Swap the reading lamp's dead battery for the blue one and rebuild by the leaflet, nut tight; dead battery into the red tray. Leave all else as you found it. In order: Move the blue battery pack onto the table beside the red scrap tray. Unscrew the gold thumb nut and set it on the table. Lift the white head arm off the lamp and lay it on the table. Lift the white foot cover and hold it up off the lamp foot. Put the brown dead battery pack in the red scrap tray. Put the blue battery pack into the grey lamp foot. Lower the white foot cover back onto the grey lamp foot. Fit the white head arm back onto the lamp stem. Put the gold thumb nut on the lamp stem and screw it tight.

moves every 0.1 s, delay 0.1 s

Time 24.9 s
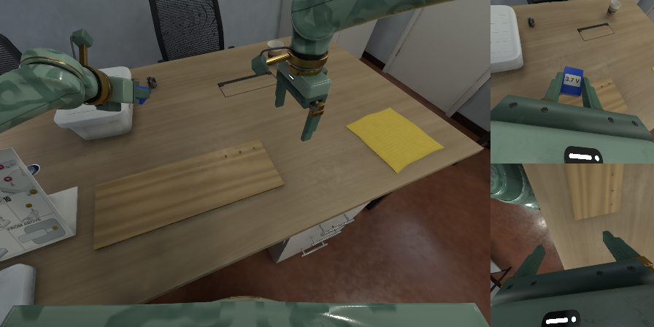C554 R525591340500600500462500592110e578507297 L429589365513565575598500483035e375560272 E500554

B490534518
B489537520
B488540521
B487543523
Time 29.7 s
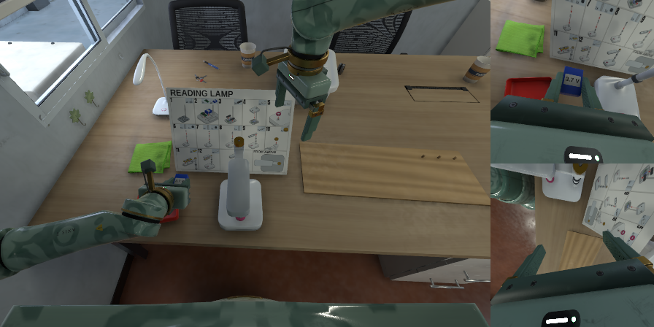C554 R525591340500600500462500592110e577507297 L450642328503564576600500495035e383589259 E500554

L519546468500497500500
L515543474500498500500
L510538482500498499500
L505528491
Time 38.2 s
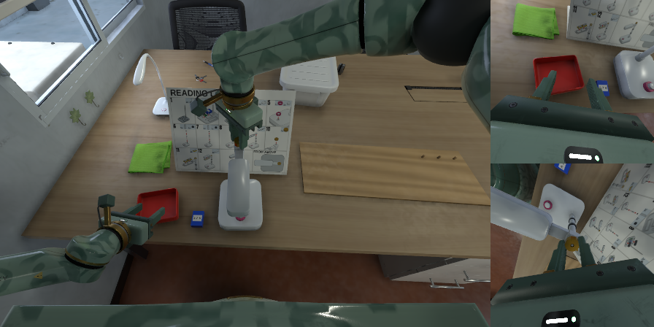C554 R495608338500600500435500576024e553525306 L429649313513564575598500482059e368574243 E500554

R500500500500491501500
R500500500500494501500
hold
hold
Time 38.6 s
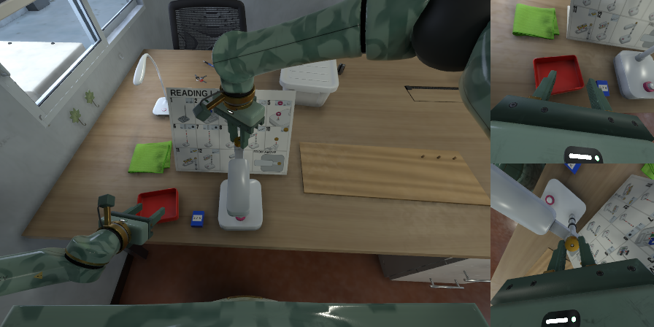C554 R495608339500600500423500564024e554526306 L429649313513564575598500482059e368574243 E500554

hold
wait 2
R500500500500478500500e501504501
R500500500500456500500
R500500500500445500500
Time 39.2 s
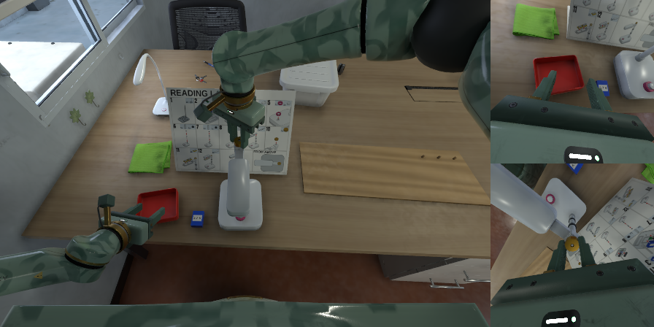C554 R495609339500600500417500555024e554527306 L429649313513564576598500482059e368575244 E500554

R500500500500445500500
R500500499501445500500
R500500499501444500500
R500500499500444500500
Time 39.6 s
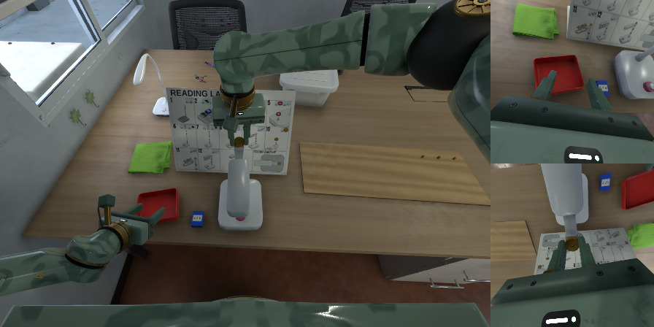C554 R495609338500600500402500480024e557533307 L429649313513564575598500482059e368575243 E500554

R500500499500445500500
R500500499500445500500
R500500499500445500500e503510500
R500500499501445500500
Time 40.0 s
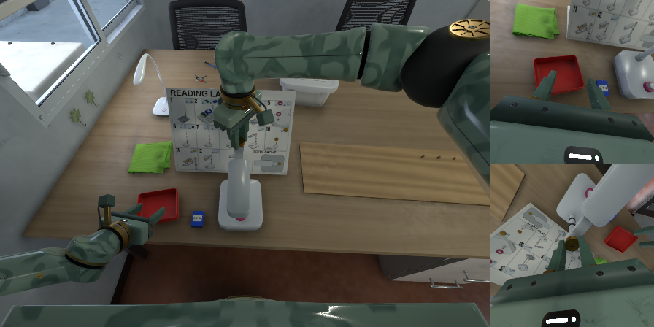C554 R495609338500600500446500416024e559540308 L429649313513564575598500482059e368575243 E500554

R500500499501445499500
R500500499501444499500
R500500499501444500500
R500500499500445500500
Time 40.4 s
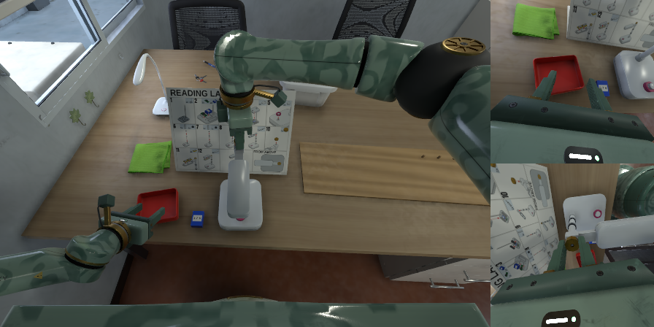C554 R495608338500600500522500402024e560545308 L429649313513564575598500482059e368574243 E500554

R500500499500445500500
R500500499501445500500
R500500499501444500500
R500500499501444500500
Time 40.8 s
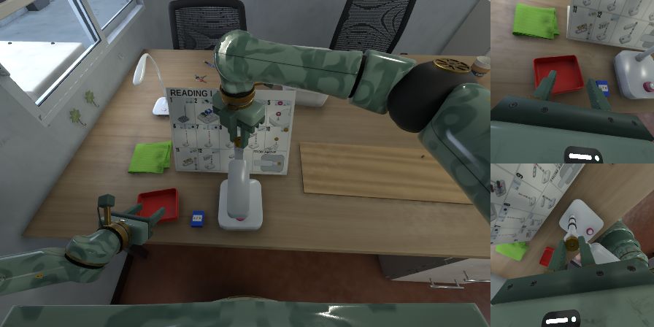C554 R495608338500600500585500447024e560550307 L429649313513564575598500482059e368574243 E500554

R500500499500445500500
R500500499500445500500
R500500499500445500500
R500500499501445500500
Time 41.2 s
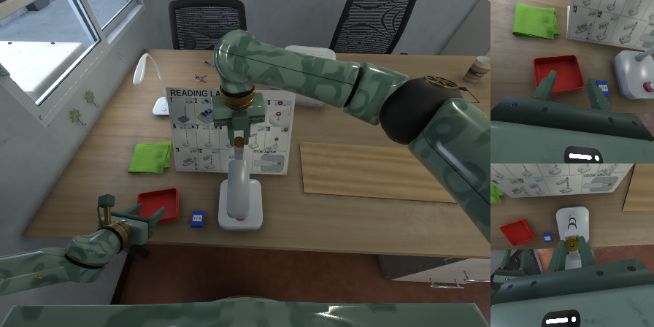C554 R495608338500600500597500523024e559556306 L429649313513564575598500482059e368574243 E500554

R500500499501444500500
R500500499500444500500
R500500499500445500500
R500500499501445500500
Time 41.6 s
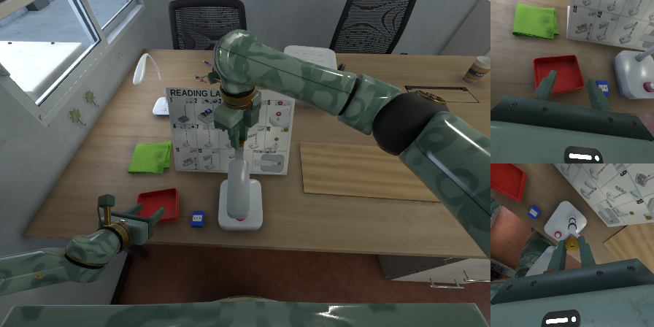C554 R495608338500600500552500586024e559561305 L429649313513564575598500482059e368574243 E500554

R501500499501448500514
R501500499500466500500
hold
R500499500
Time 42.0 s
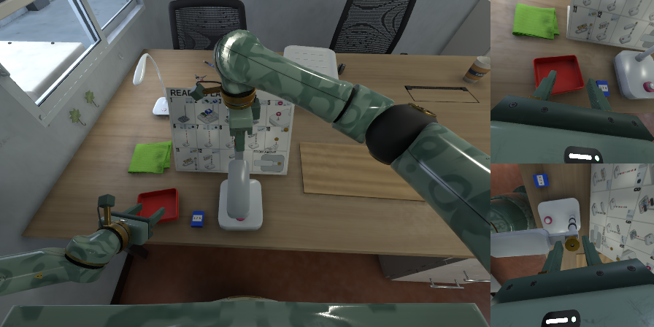C554 R495608338500600500487500599038e558565304 L429649313513564575598500482059e368574243 E500554

hold
hold
hold
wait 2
R500500500500522500500
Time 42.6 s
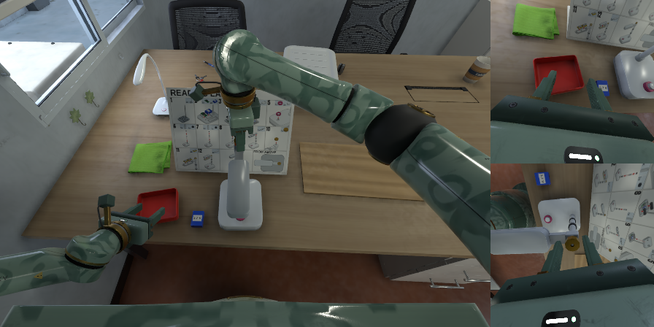C554 R495608338500600500485500599038e557565304 L429649313513564575598500482059e368574243 E500554

R500500500500543500500
R500499500500554500500
R500499499500555500500
R500500499500555500500
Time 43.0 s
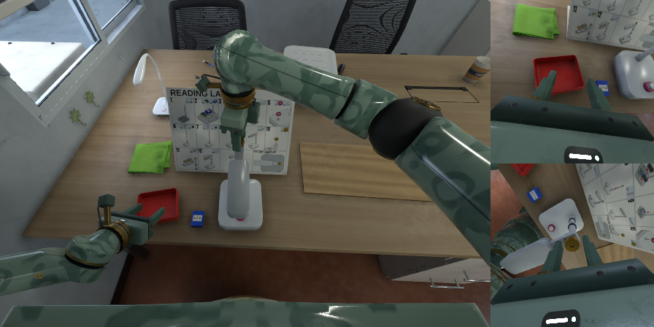C554 R495608339500600500533500594038e558562305 L429649313513564575598500482059e368574243 E500554

R500500499500554500500
R500499500500555500500
R500499500500555500500
R501499500500555501500
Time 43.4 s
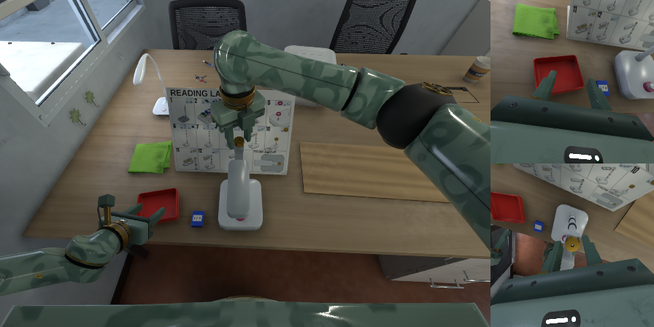C554 R495608338500600500590500543038e559557306 L429649313513564575598500482059e368574243 E500554

R501499499500555501500
R500499499500554500500
R500500499500554500500
R500500500500555500500
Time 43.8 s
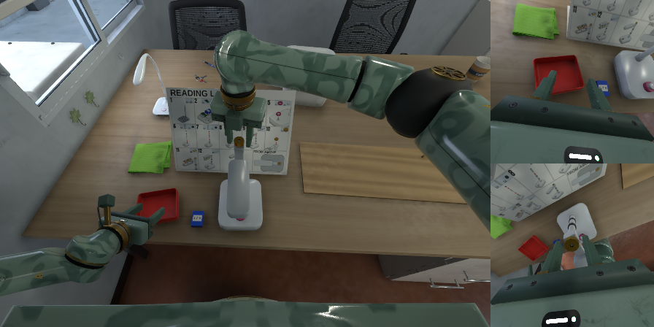C554 R495608338500600500594500466038e560551307 L429649313513564575598500482059e368574243 E500554

R500499500499555500500
R500499500499554501500
R500499500500554501500
R500499500500555500500
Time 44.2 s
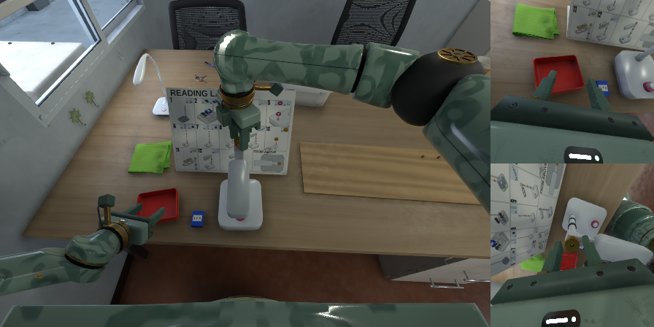C554 R495608338500600500543500410038e560546308 L429649313513564575598500482059e368574243 E500554

R500499499500555500500
R500499499500555500500
R500500499500555501500
R500500499499555501500
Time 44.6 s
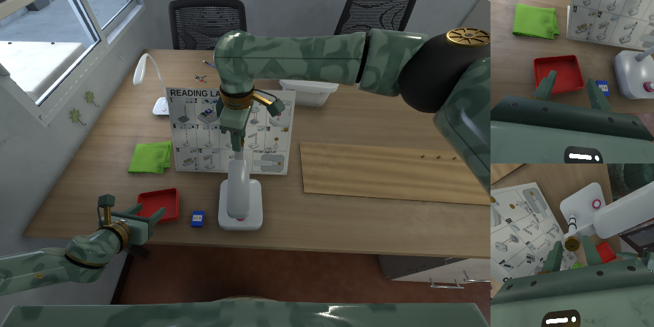C554 R495608338500600501466501406038e559541308 L429649313513564575598500482059e368574243 E500554

R500499500499554500500
R500499500500554500500
R500499500500551500500
R500499499500533501500
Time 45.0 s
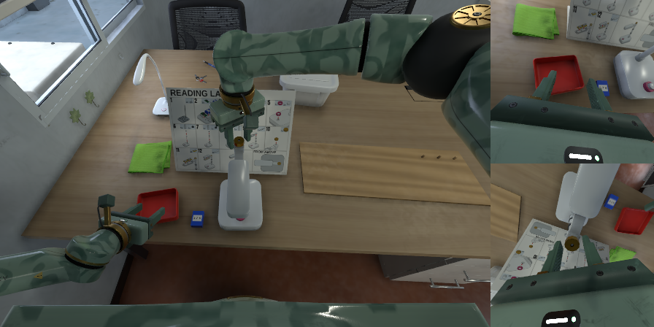C554 R495608338500600500410500457038e558535308 L429649313513564575598500482059e368574243 E500554

R501500500500513500500
R501500500500502500500
R500500499500500500462
hold
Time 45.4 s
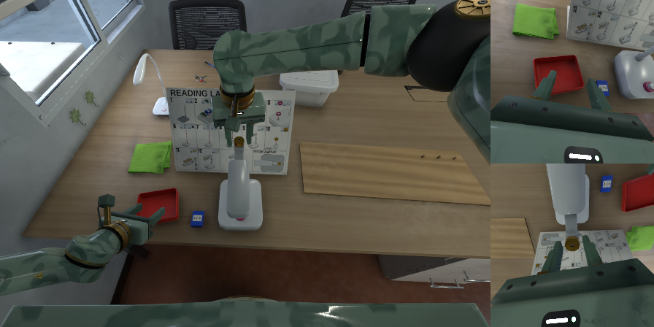C554 R495608339500600500401500486038e557533307 L429649313513564575598500482059e368574243 E500554

hold
hold
hold
R500499500
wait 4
R500498500
hold
hold
R500498500500478500500
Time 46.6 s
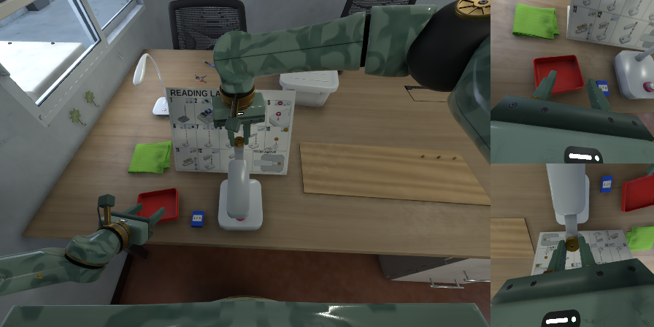C554 R495608338500600500401500485024e557533307 L429649313513564575598500482059e368574243 E500554

R500498499500456500500e503508501
R500498499500446500500
R500498499500445500500
R500498499500445500500
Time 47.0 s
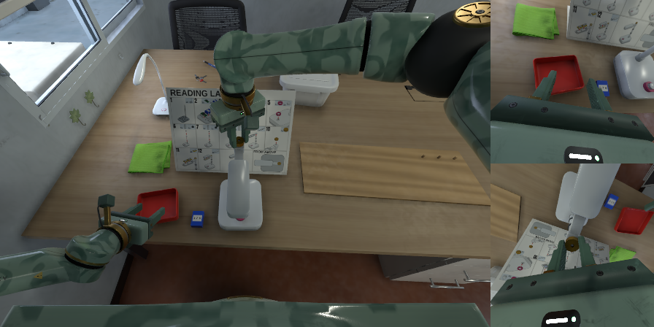C554 R495608338500600500420500440024e558536307 L429649313513564575598500482059e368574243 E500554

R500498499500445500500
R500498499500445500500
R500498499501445500500
R500498499501446500500
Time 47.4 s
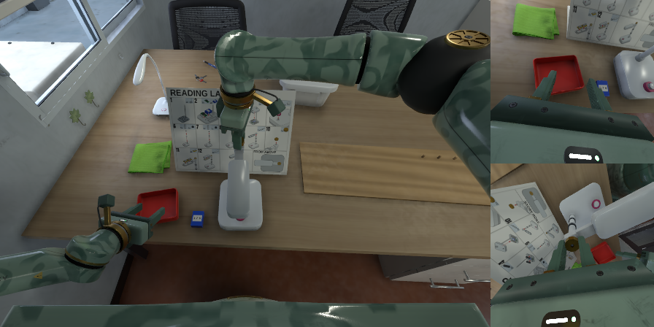C554 R495608338500600500486500401024e560543308 L429649313513564575598500482059e368574243 E500554

R500498499501446500500
R500498499501445500500
R500498499501445500500
R500498499501445500500
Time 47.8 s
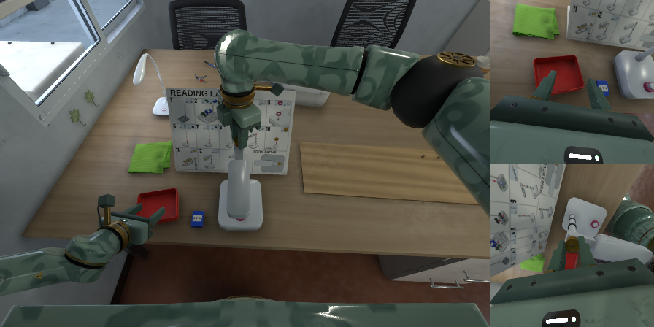C554 R495608338500600499560500420024e560549307 L429649313513564575598500482059e368574243 E500554

R500498499501445500500
R500498499501445500500
R500498499501446500500
R500498499501445500500
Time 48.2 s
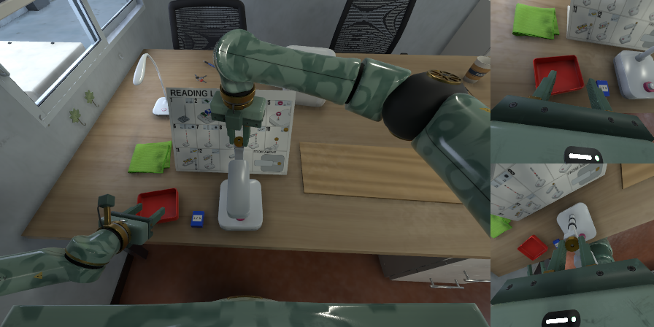C554 R495608338500600499599500486024e560554307 L429649313513564575598500482059e368574243 E500554

R500498499501445500500
R500498499501445500500
R500498499501445500500
R500498499501445500500
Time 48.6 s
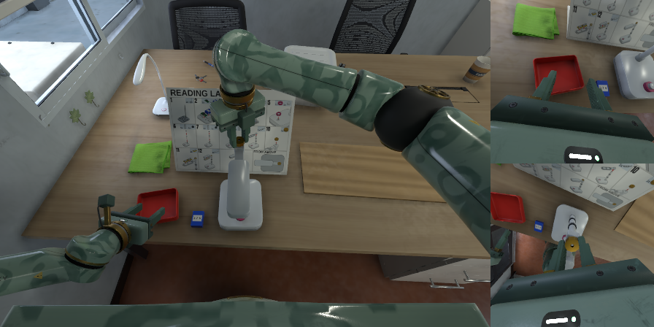C554 R495608338500600500580500560024e559559306 L429649313513564575598500482059e368574243 E500554

R500498499500446500500
R500498499500446500500
R500498500500449500514
R500498500500466500500
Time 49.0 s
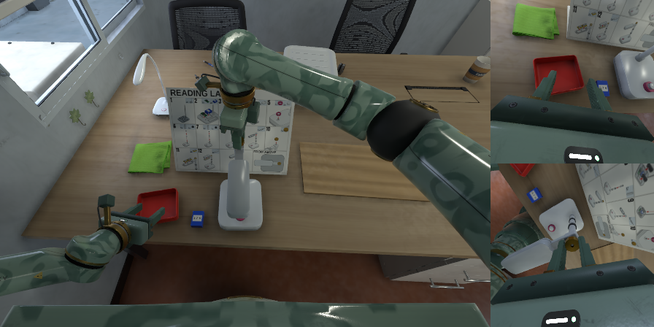C554 R495608338500600500515500599024e557563304 L429649313513564575598500482059e368574243 E500554

hold
hold
R500501499500504500500
R500500499500522500500
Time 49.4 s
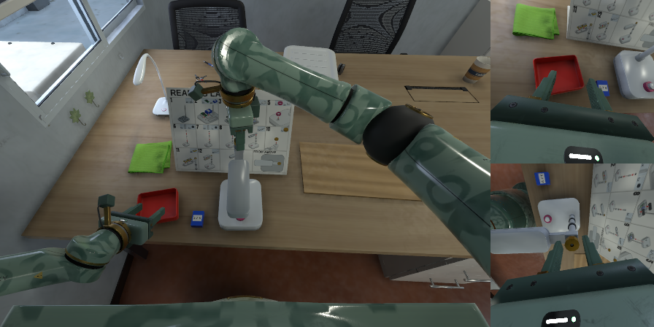C554 R494608339500600500485500599038e557565304 L429649313513564575598500482059e368574243 E500554

R501499499500542500500
R501499500500553500500
R500500500500555500500
R500500500500555500500
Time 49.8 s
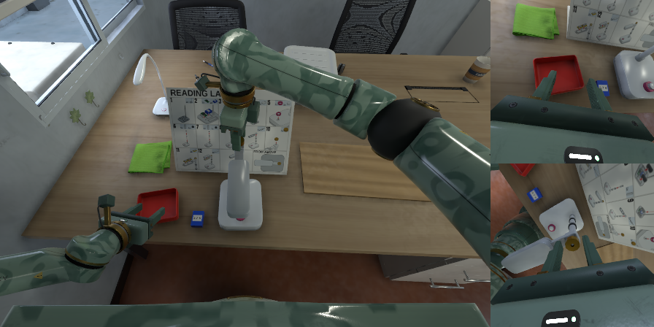C554 R495608339500600500533500594038e558562305 L429649313513564575598500482059e368574243 E500554

R500499499500555501500
R500499499500555501500
R500499499500554500500
R501500500500554500500
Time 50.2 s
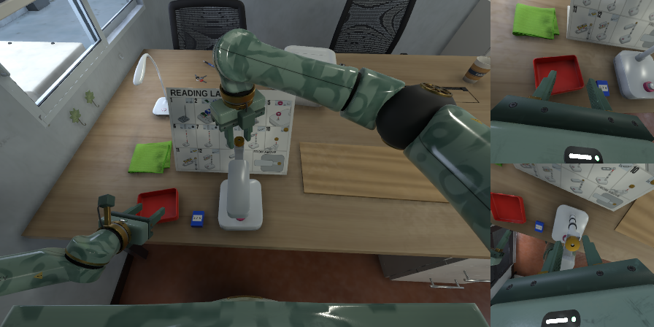C554 R494608338500600500590500543038e559557306 L429649313513564575598500482059e368574243 E500554

R500500500500555500500
R500499500500555500500
R500499499500555501500
R500499499500555501500
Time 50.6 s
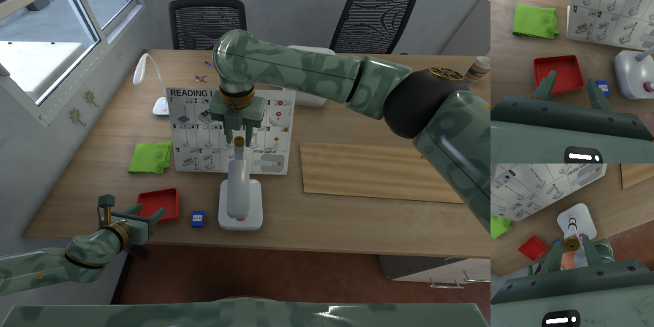C554 R494608339500600500594500466038e560552307 L429649313513564575598500482059e368574243 E500554

R501499500499555500500
R500499500499554500500
R500499500500554500500
R500500499500554500500
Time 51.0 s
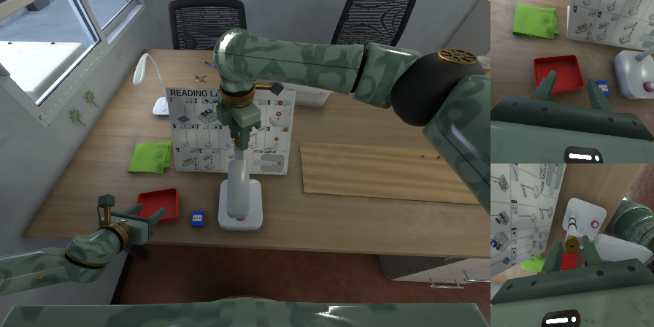C554 R495608339500600500543500410038e560546308 L429649313513564575598500482059e368574243 E500554

R500499499500555501500
R500499499500555501500
R501499500500555500500
R501500499499554500500
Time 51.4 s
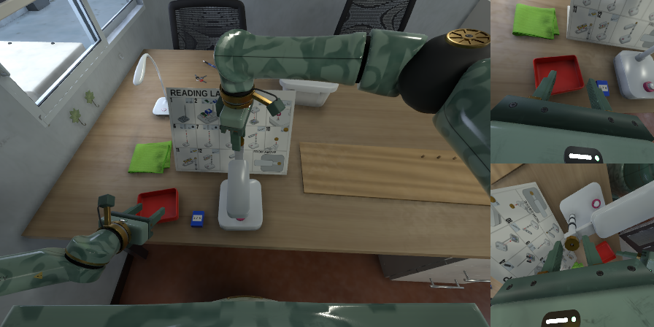C554 R495608338500600500466500406038e559541308 L429649313513564575598500482059e368574243 E500554

R500499500500555500500
R500500499500555501500e495482499
R500499500500551501500
R500499500500533500500
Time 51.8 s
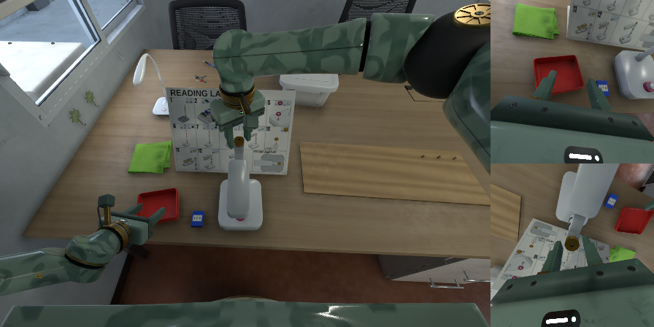C554 R495608338500600500410500457038e558535307 L429649313513564575598500482059e368574243 E500554

R500499500
hold
R500499499500499500462
hold
hold
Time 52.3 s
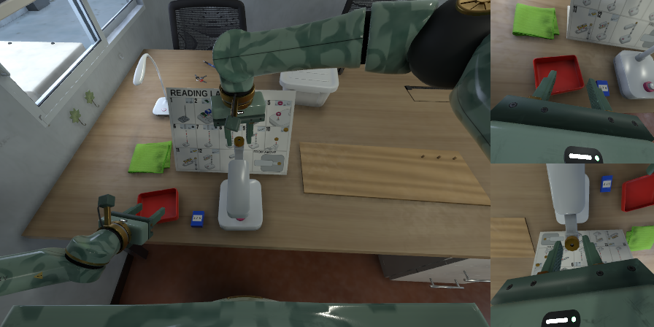C554 R495608338500600500401500485038e557532307 L429649313513564575598500482059e368575243 E500554

hold
hold
hold
R500500499
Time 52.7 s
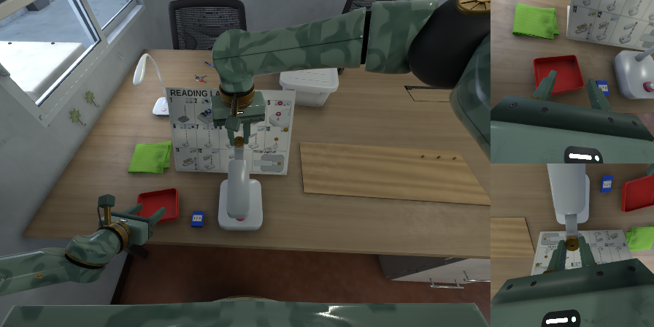C554 R495608338500600500401501485024e557532307 L429649313513564575598500482059e368575243 E500554

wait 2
R500500499500479500500
R500500499500457500500
R500500499500446500500
R500500499500445500500
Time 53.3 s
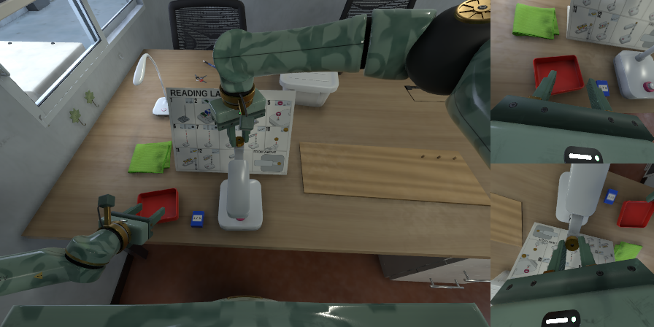C554 R495608338500600500414500449024e558534307 L429649313513564575598500482059e368574243 E500554

R500500499500445500500
R500500499500444500500
R500500499500444499500
R500500499500445499500
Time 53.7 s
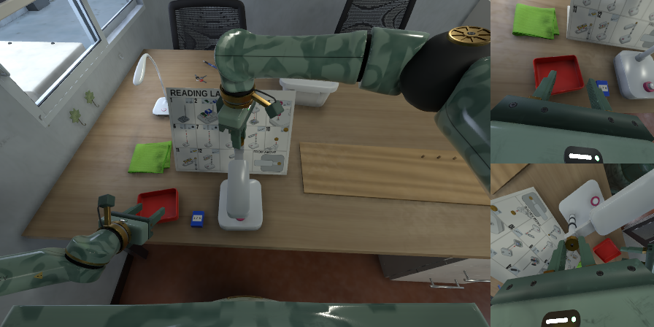C554 R495608338500600500476500403024e560541308 L429649313513564575598500482059e368574243 E500554

R500500499500445500500
R500500499500445500500
R500500499500445500500
R500500499500445500500
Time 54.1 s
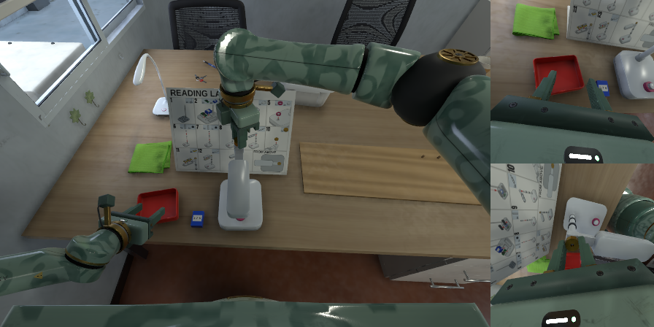C554 R495608338500600500552500414024e560547307 L429649313513564575598500482059e368574243 E500554

R500500499500445500500
R500500499501445500500
R500500499501445500500
R500500499501445500500
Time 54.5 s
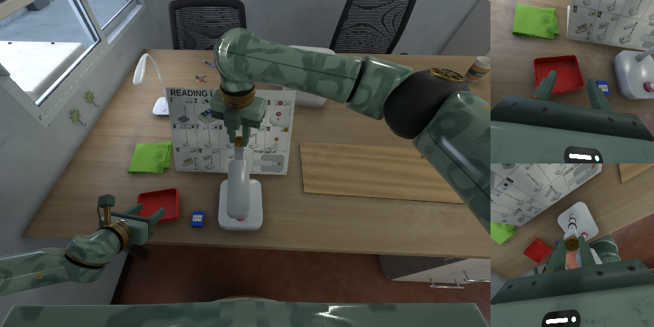C554 R495608338500600500597500476024e560553307 L429649313513564575598500482059e368574243 E500554

R500500499500445500500
R500500499500445500500
R500500499500446500500
R500500499500446500500
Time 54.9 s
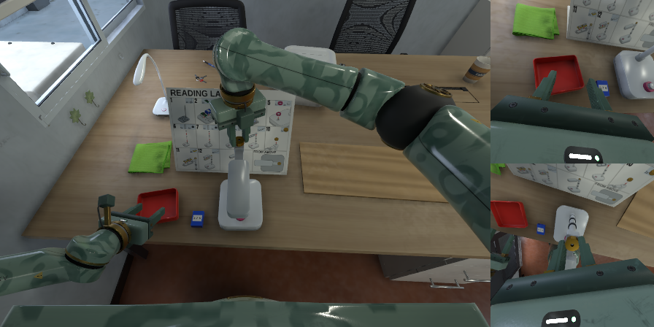C554 R495608338500600500586500552024e559558306 L429649313513564575598500482059e368574243 E500554

R500500500501445500500
R500500500501445500500
R500500500501445500500
R500501500501449500514
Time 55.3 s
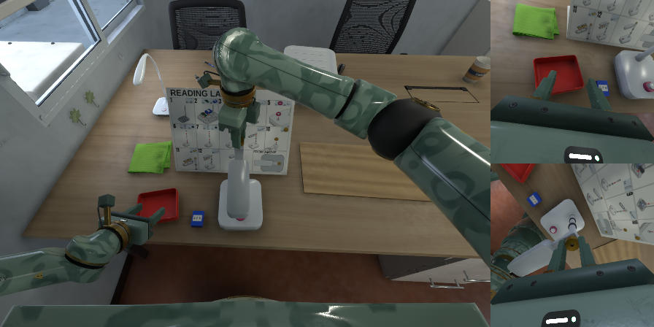C554 R495607339500600500524500597024e558562305 L429649313513564575598500482059e368575243 E500554

R500501500501467500500
hold
R500499499500498500500
R500499499500503500500
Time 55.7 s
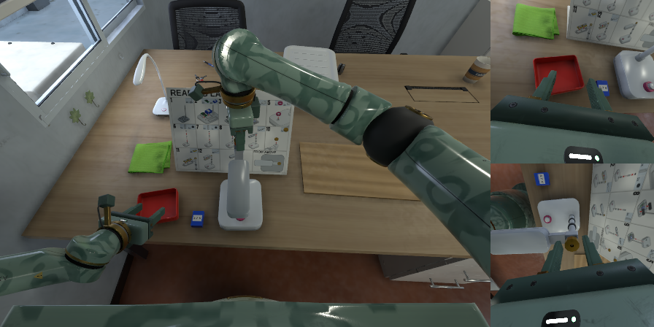C554 R494608339500600500485500599038e557565304 L429649313513564575598500482059e368574243 E500554

R500499500500522500500
R501499500500542500500
R501499500500553500500
R500500500500555500500
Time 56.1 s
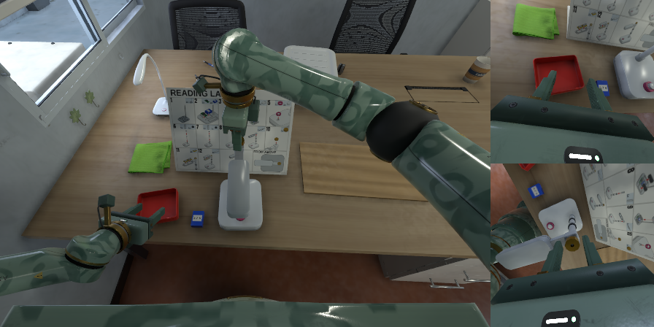C554 R495608338500600500524500597038e558563305 L429649313513564575598500482059e368574243 E500554

R500500500500555500500
R500499499500555501500
R500499499500554501500
R500499499500555500500
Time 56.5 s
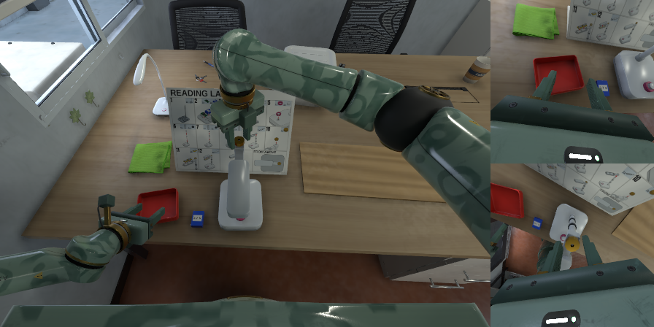C554 R495608338500600500586500551038e559558306 L429649313513564575598500482059e368574243 E500554

R500500500499555500500
R500499500500555500500
R501499500500555500500
R501499499500554501500
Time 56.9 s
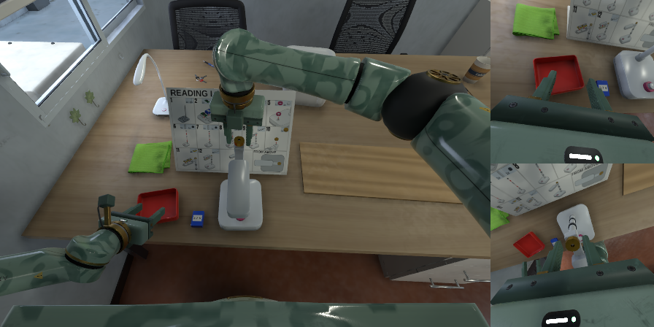C554 R495608339500600500597500476038e560553307 L429649313513564575598500482059e368575243 E500554

R500499499500554501500
R500500500500555500500
R500500500499555500500
R500499499499555500500
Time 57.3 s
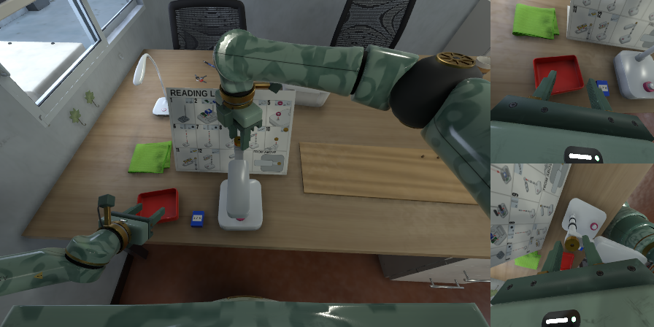C554 R495608339500600500551500414038e560548308 L429649313513564575598500482059e368574243 E500554

R500499499500555500500
R500499499500554500500
R500499500500554501500
R501500500500555501500
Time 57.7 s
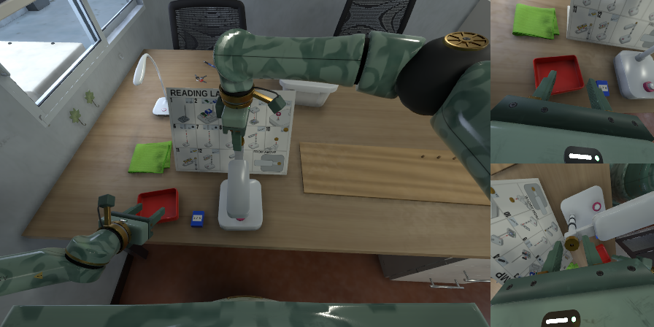C554 R495608338500600500476500403038e559542308 L429649313513564575598500482059e368575243 E500554

R501500500500555500500
R500499499500555500500e495481499
R499499499500555501500
R500499499500554501500
